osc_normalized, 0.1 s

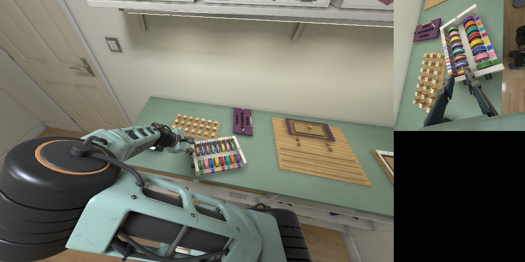R 384 256 934, 44 -36 -82, -88 -36 -31, 32. Base. Camera -6 151 1562, 62 13 -78, 21 -98 0

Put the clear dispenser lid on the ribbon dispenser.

[0.000, 0.000, 0.000, 0.000, 0.000, 0.000, 0.54, 0.005, -0.083, 0.000]
